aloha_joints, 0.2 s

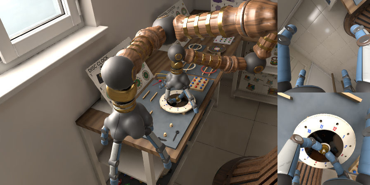R joints 18 12 -50 105 10 -113 153, 534 -19 40, 0 0 -100, -45 -89 0, 20, tips 0 -20 162, 142 0 162, 0 20 162, -140 0 162. L joints -18 74 88 124 -77 -101 -14, 446 551 290, 0 0 -100, 0 -100 0, 195, tips 0 110 179, 110 0 179, 0 -110 179, -110 0 179. Torso joints 434. Camera 141 940 867, 45 -67 -59, -87 -48 -11
[-0.321, 1.287, 1.536, 2.163, -1.349, -1.756, -0.246, 1.00, 0.000, 0.110, 0.179, 0.110, 0.000, 0.179, 0.000, -0.110, 0.179, -0.110, 0.000, 0.179, 0.306, 0.214, -0.878, 1.841, 0.175, -1.968, 2.668, 0.10, 0.000, -0.020, 0.162, 0.142, 0.000, 0.162, 0.000, 0.020, 0.162, -0.140, 0.000, 0.162, 0.434]

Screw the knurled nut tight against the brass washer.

[-0.321, 1.287, 1.536, 2.163, -1.349, -1.756, -0.246, 1.00, 0.000, 0.110, 0.179, 0.110, 0.000, 0.179, 0.000, -0.110, 0.179, -0.110, 0.000, 0.179, 0.299, 0.216, -0.871, 1.839, 0.175, -1.970, 2.699, 0.03, 0.000, -0.007, 0.153, 0.134, 0.000, 0.167, 0.000, 0.000, 0.147, -0.132, 0.000, 0.168, 0.434]
